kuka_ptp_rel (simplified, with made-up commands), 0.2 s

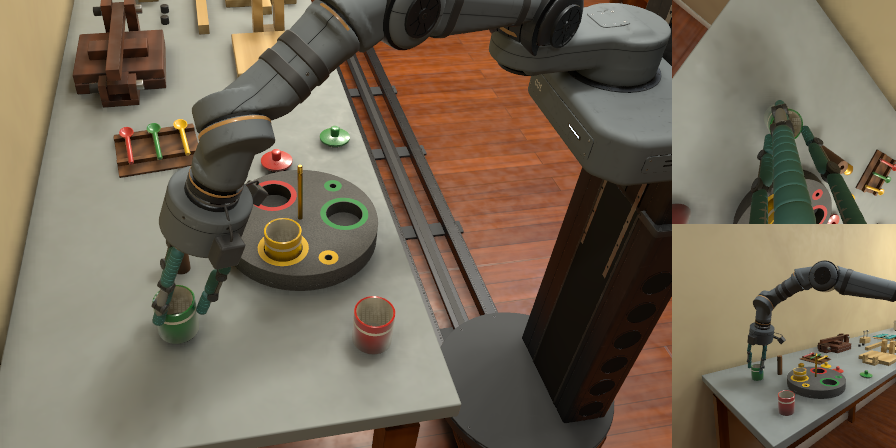R joints -4 -23 65 54 -30 55 -60, 753 226 952, 32 -5 -95, 94 -13 32, 56. Torso joints 849. Base. Camera 677 845 1647, -16 -72 -68, -98 19 3

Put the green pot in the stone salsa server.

PTP_REL {A1 2.50, A2 -4.48, A3 -7.16, A4 9.08, A5 -2.16, A6 -0.45, A7 8.01}
GRIP(46.5)
